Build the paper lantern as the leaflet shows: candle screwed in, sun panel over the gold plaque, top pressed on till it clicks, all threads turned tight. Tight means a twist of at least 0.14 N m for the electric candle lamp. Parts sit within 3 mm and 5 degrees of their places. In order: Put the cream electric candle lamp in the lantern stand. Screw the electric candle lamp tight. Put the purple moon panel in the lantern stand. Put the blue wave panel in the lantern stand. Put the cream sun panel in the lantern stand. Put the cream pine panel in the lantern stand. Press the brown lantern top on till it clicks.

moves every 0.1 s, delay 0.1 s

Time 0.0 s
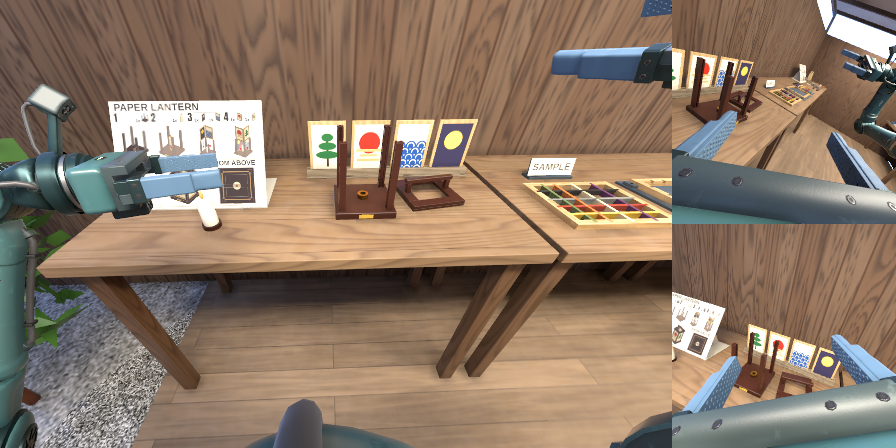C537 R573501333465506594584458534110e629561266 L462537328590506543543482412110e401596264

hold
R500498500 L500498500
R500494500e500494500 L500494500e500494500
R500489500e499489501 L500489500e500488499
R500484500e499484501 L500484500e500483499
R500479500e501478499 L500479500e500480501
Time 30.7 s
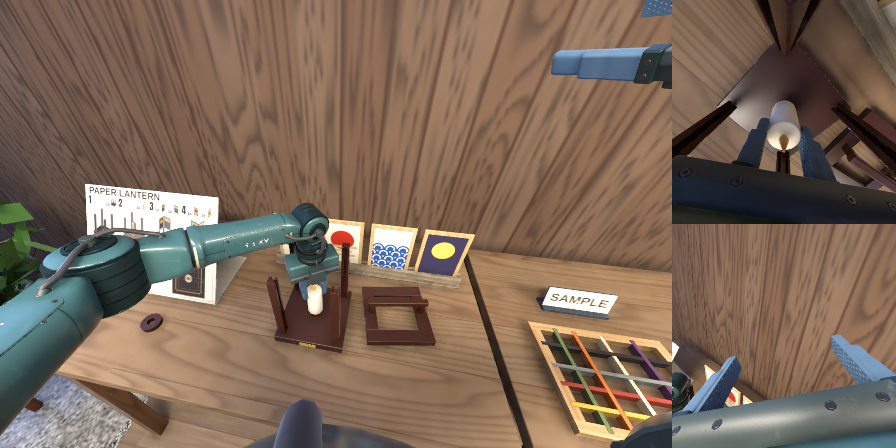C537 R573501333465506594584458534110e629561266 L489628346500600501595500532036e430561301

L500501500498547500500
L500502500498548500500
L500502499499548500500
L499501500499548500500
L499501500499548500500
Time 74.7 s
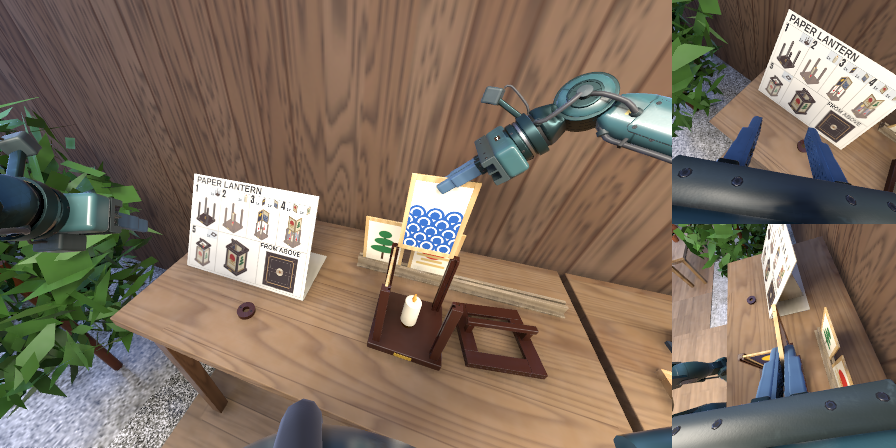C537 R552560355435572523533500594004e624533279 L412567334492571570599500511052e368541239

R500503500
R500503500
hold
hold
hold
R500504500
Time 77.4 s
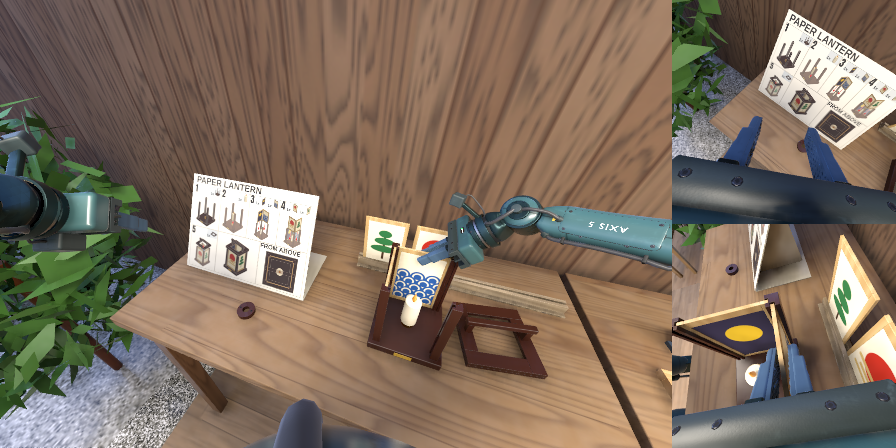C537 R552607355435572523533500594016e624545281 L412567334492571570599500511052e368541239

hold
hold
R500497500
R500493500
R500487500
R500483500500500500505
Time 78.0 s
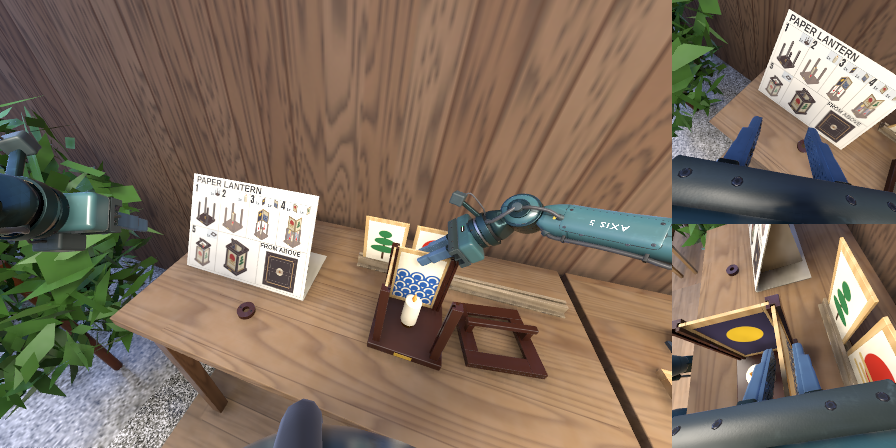C537 R552605355435572523533500594022e624545280 L412567334492571570599500511052e368541239

R502480504
R505480508500500500506
R508483514
R511488519
R515495525500501499500
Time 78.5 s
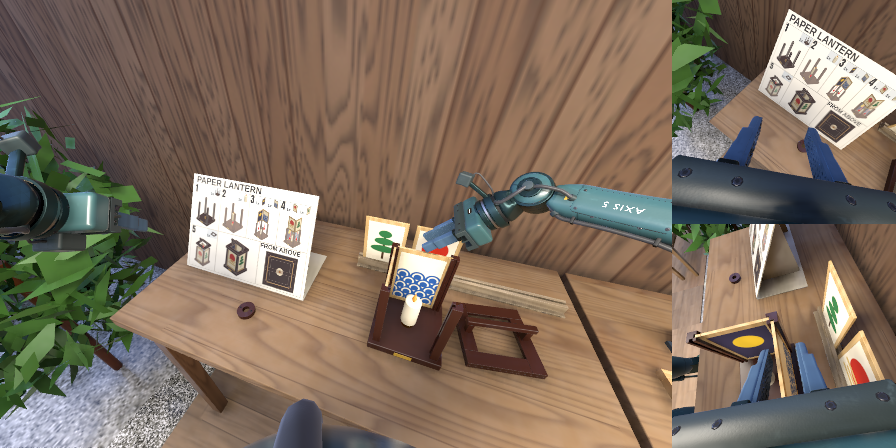C537 R554595358435572523533500594030e624543281 L412567334492571570599500511052e368541239

R518502530e488499517
R519507532501500499500e486501520
R518509532501500499500
R516510527
R513508521500501499500
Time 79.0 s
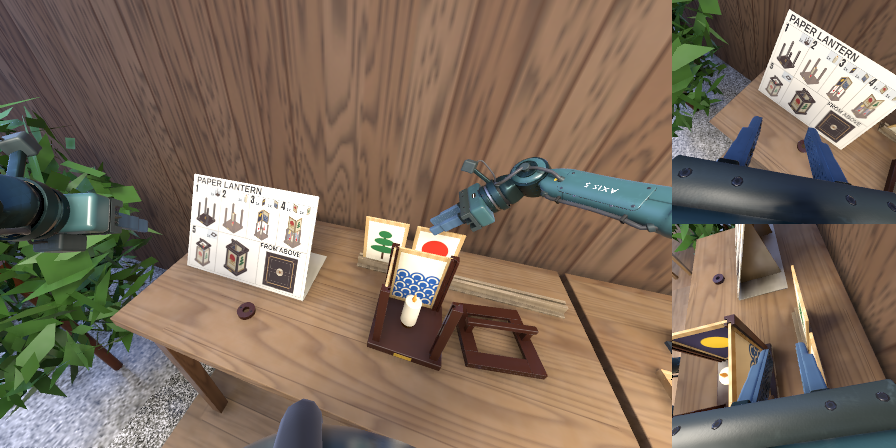C537 R563596374436573523534499594030e618544290 L412567334492571570599500511052e368541239

R509505515
R505503510
R503501505
hold
hold
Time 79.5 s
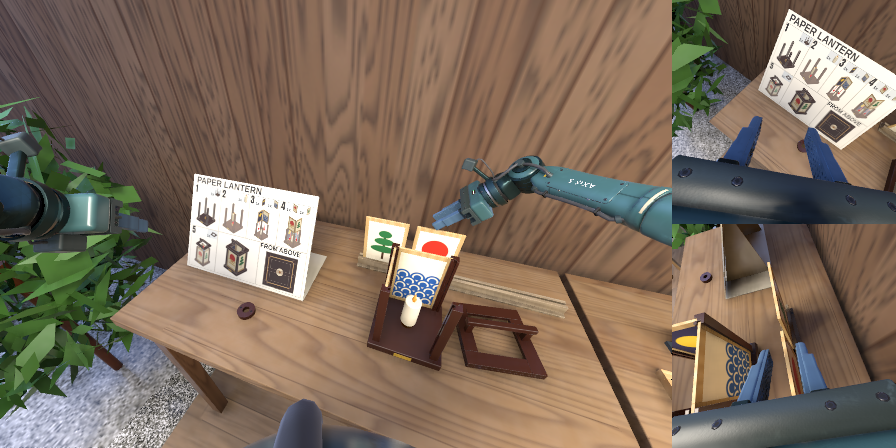C537 R567599381437574524534499594030e613546295 L412567334492571570599500511052e368541239

R501504499501500499497
R503509499502499499500
R504514499502499499494
R504517499502499499491
R502518499
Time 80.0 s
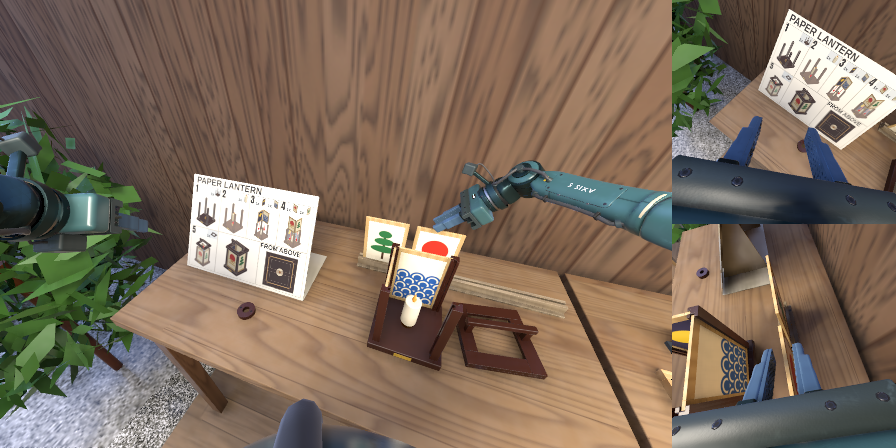C537 R568602381437574525533497594021e613547294 L412567334492571570599500511052e368541239

R501517499501500500500
R500512500
R500508500
hold
hold
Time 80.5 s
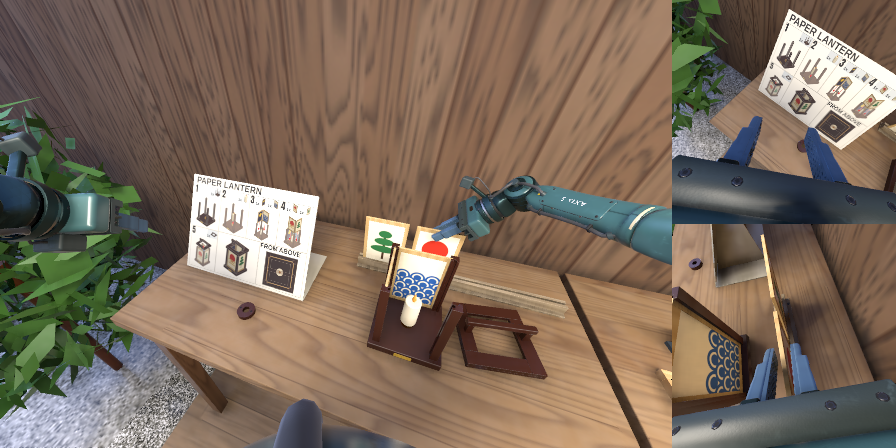C537 R569609381437574526533495594018e613551294 L412567334492571570599500511052e368541239

hold
R500500500500500500482
hold
hold
hold
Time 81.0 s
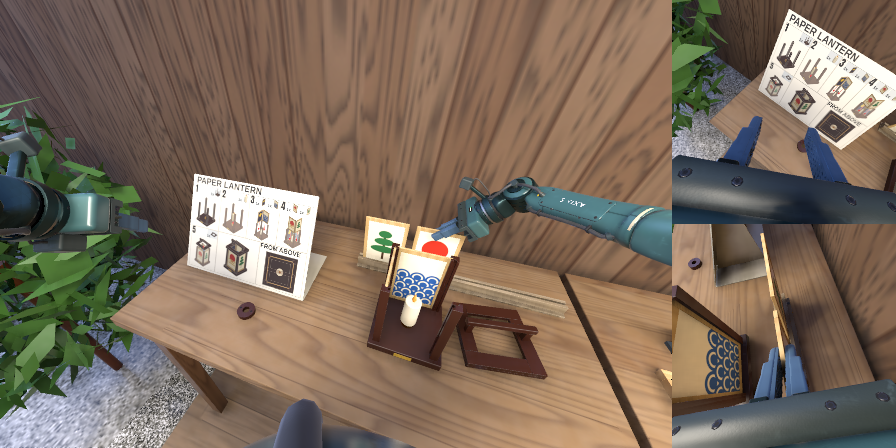C537 R569610381437574526533495594005e613551294 L412567334492571570599500511052e368541239

hold
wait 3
R500498500
R500495500
R500490499
R500485498
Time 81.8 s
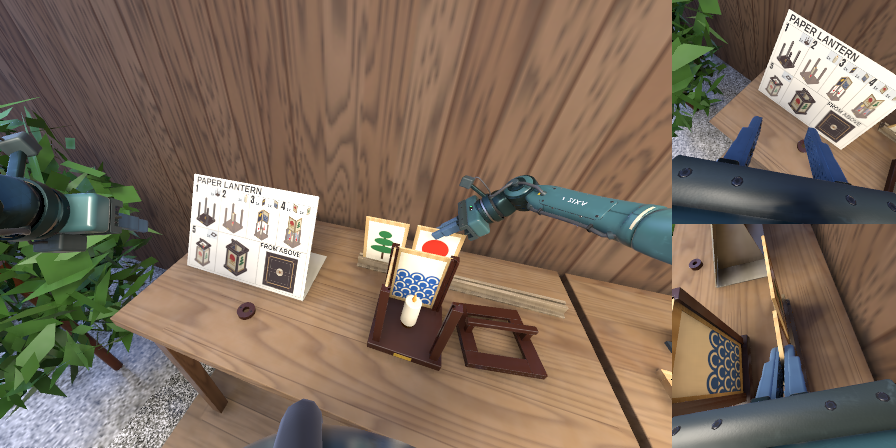C537 R569609380437574526533495594004e613550294 L412567334492571570599500511052e368541239

R498478494
R495473488
R493468482
R492465478e515482482 Le500500499
R491461477
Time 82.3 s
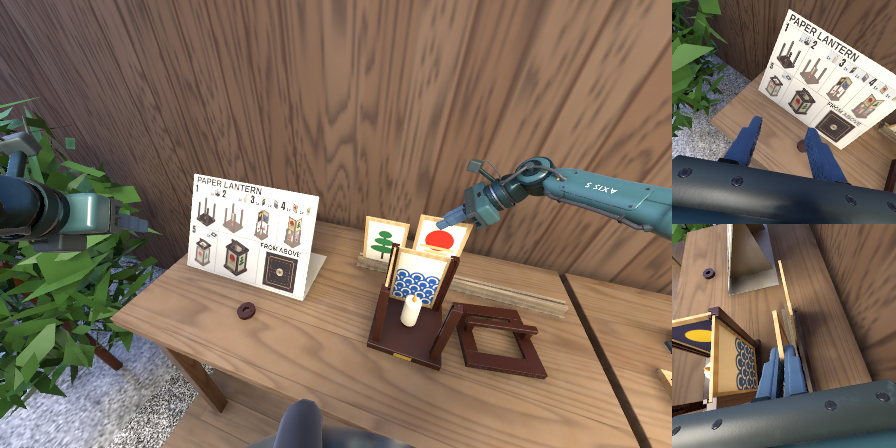C537 R567595374438574526533495594004e618545289 L412567334492571570599500511052e368541239

R491457477
R491454480
R492453484
R492452486499499501500
R492454485
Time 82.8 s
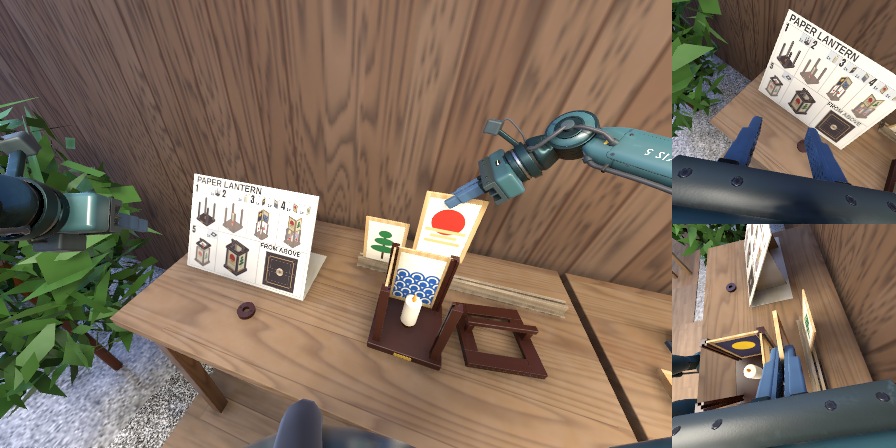C537 R562571364437574526533495594004e624537280 L412567334492571570599500511052e368541239

R489460481499500500500e503488492
R486468476499500500500e504489490
R482478469
R480486464498500501500
R477493459
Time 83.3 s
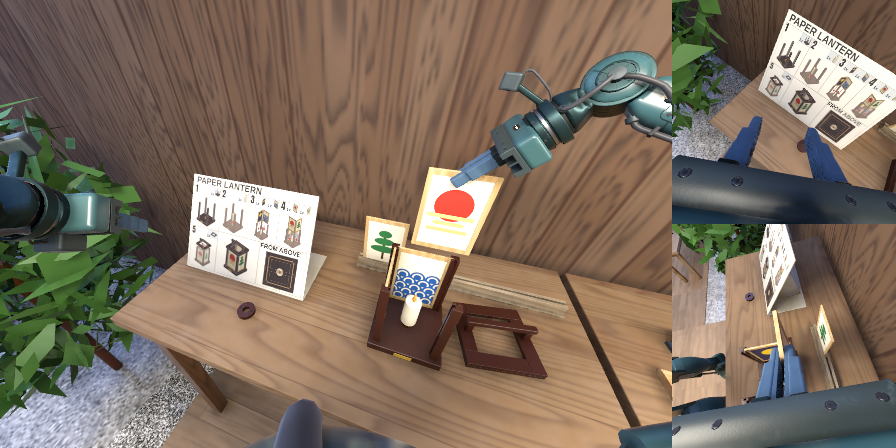C537 R555554350437574525533497594004e626532275 L412567334492571570599500511052e368541239

R475498456
R476502458499499500500
R479503463498499501500
R484504471
R488505478499500500500
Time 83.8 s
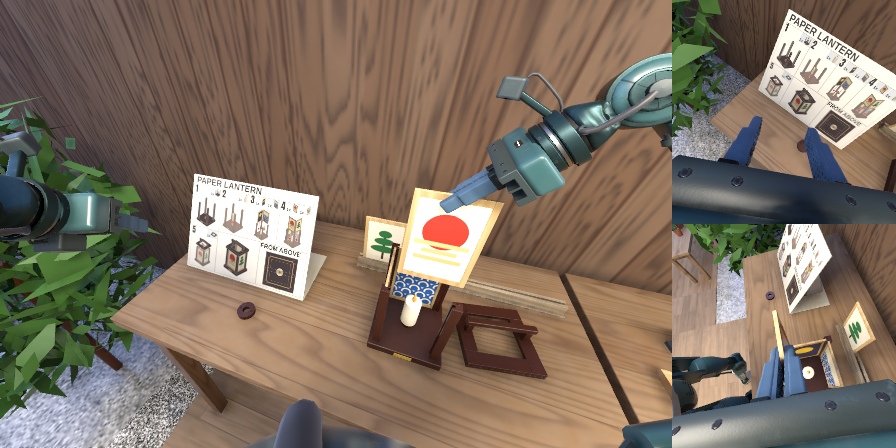C537 R544554331436574523533499594004e630534268 L412567334492571570599500511052e368541239

R493505486
R496504494
R499503498
hold
R500500500
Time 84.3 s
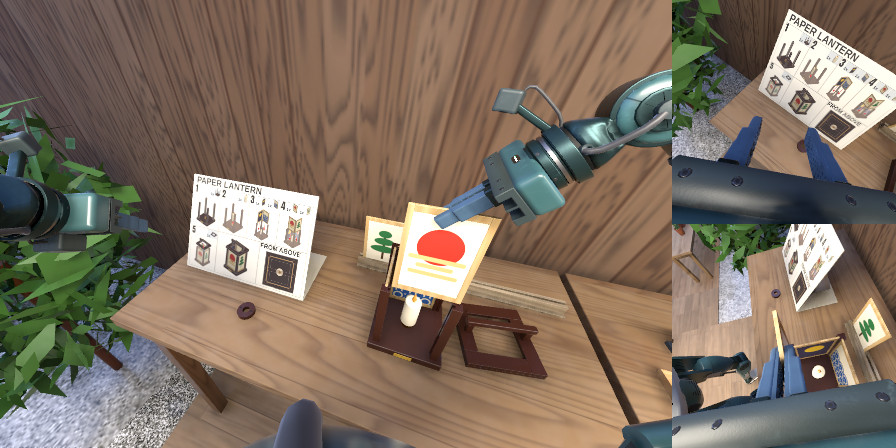C537 R540556324436574523533500594004e631535266 L412567334492571570599500511052e368541239

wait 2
R500501501
R499502501
R498503501
R497504501
R497504501
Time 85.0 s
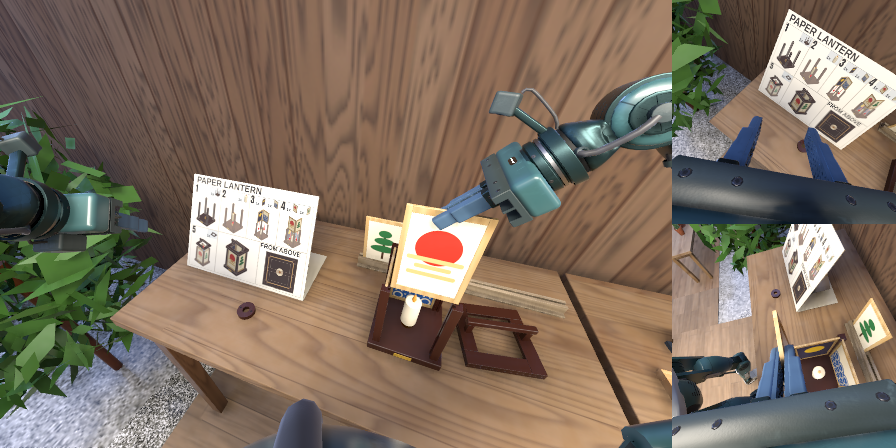C537 R539557325436574523533500594004e631535266 L412567334492571570599500511052e368541239

R498504500
R500504500
R501505500
R500505500
R500505500
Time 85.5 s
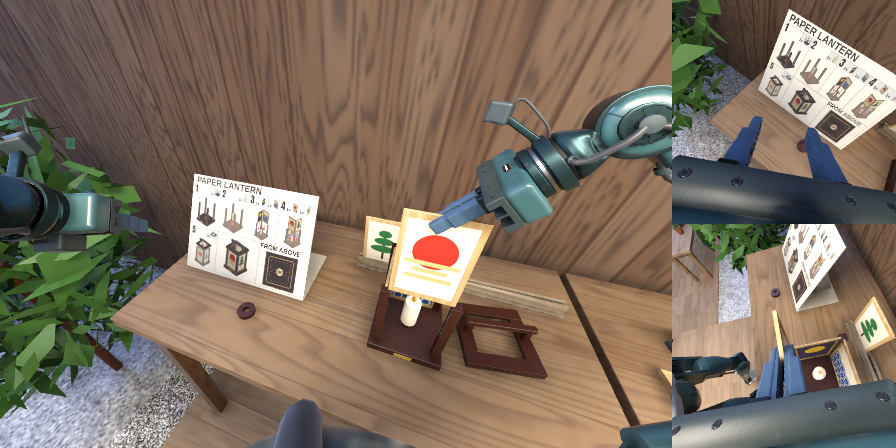C537 R539559325436574523533500594004e631536266 L412567334492571570599500511052e368541239

R500504500
R500503500
hold
hold
hold
R500505500
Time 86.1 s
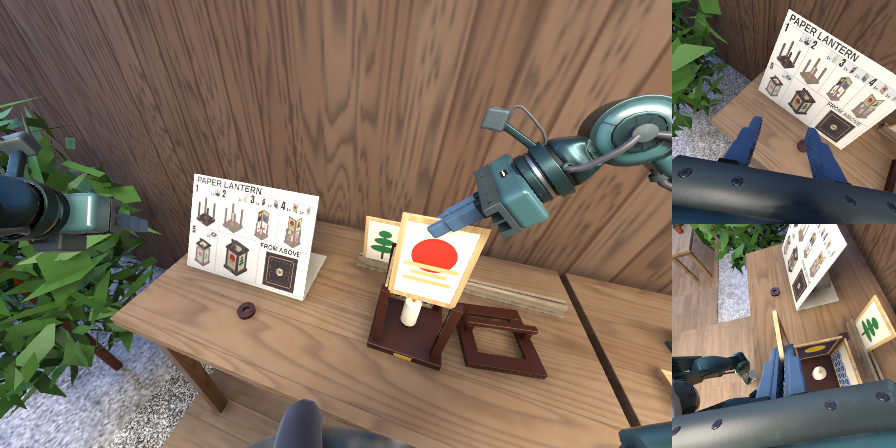C537 R539561325437574523533500594004e631536266 L412567334492571570599500511052e368541239

R500510500
R500518500
R500526499
R500534499
R500538499
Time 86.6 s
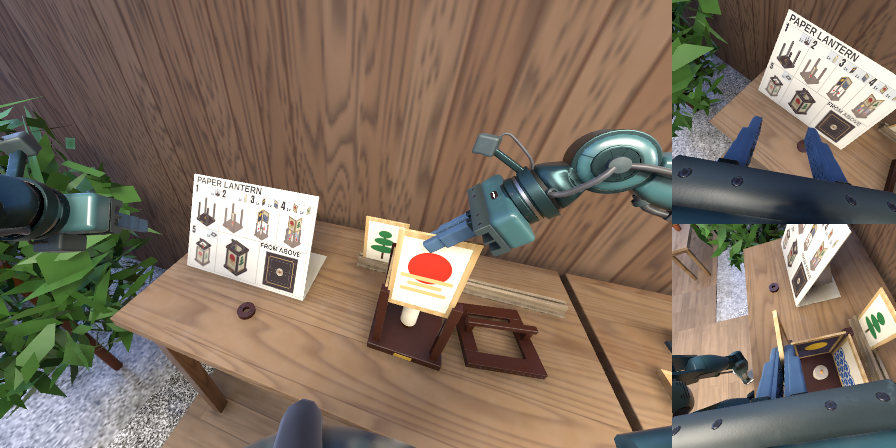C537 R539570325436574523533500594004e631538265 L412567334492571570599500511052e368541239

R500539500
R500539500e499502500
R500540500
R500539499
R500537499
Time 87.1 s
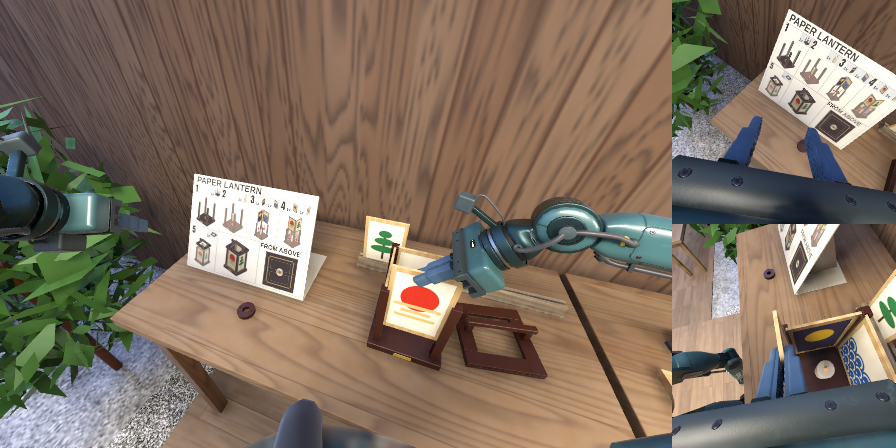C537 R539592325436574523533499594004e631541265 L412567334492571570599500511052e368541239

R500532500
R500525500
R500518500
R500511500
R500506500
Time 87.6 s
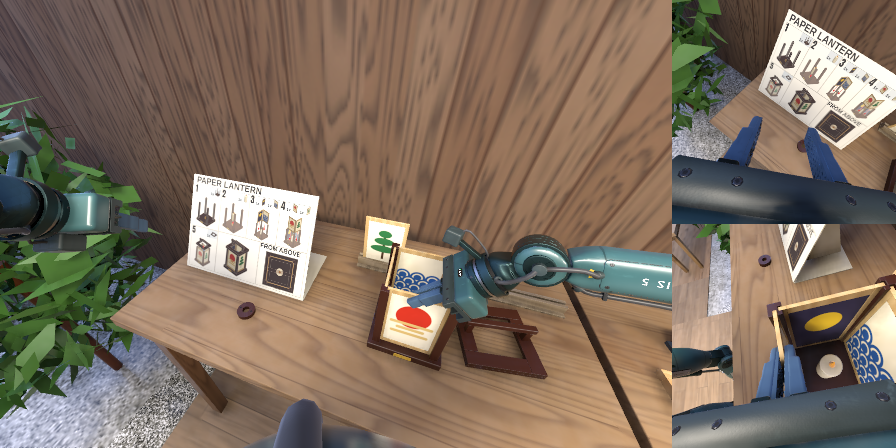C537 R539606325436574523533499594004e630543268 L412567334492571570599500511052e368541239

hold
hold
R500500500500500500518
hold
hold
